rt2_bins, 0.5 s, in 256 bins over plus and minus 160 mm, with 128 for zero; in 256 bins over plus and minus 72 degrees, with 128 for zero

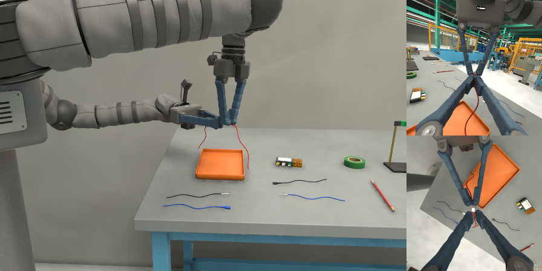R 573 -146 173, -8 -1 -100, 100 4 -8, 7. L 572 -103 157, 0 -100 0, -100 0 0, 0. Camera -83 -785 406, 63 72 -29, 75 -66 0

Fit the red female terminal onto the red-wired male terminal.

0 127 128 128 128 128 128 255 127 122 128 128 128 128 255
